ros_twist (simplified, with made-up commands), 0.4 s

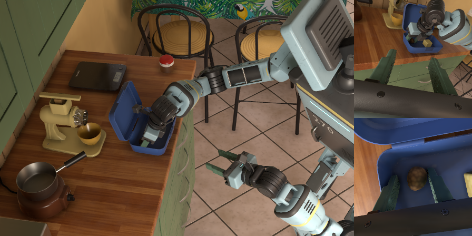R 594 -461 19, 31 -30 -90, -71 -70 -1, 48. L 519 -118 189, 25 -94 -21, -96 -27 7, 55. Camera 1207 772 1484, -38 -61 -70, -82 56 -4

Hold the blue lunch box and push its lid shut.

right_twist: {linear: {x: 0.124, y: 0.144, z: 0.000}, angular: {x: 0.00, y: 0.00, z: 0.00}}
right_gripper: {position: 0.048}
left_twist: {linear: {x: 0.080, y: -0.130, z: -0.173}, angular: {x: 0.10, y: -0.03, z: 0.47}}
left_gripper: {position: 0.055}
